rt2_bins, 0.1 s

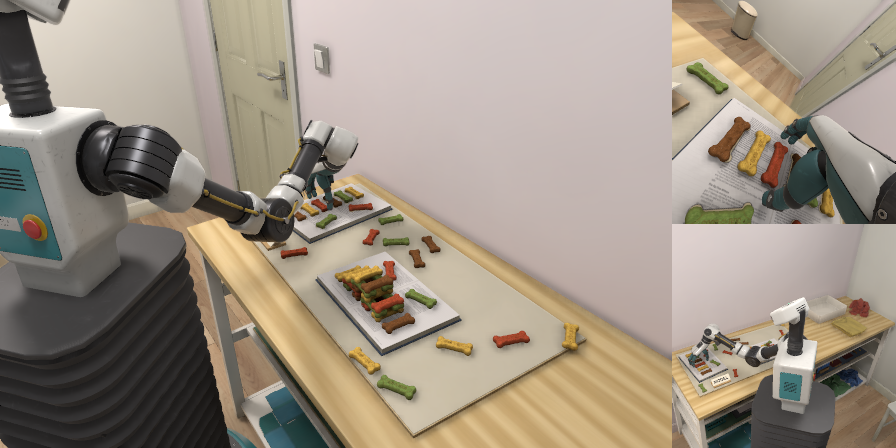R 604 -271 49, 0 -1 -100, 63 78 0, 79, tips 15 0 124, 24 94 125, 7 94 125, -10 41 60, -22 40 55. Base. Camera -619 -729 734, 82 28 -51, 29 -95 -5

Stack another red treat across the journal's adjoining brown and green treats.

0 123 121 132 129 128 118 47 128 128 128 128 128 128 128 128 128 128 128 130 128 128 128 128 128 128
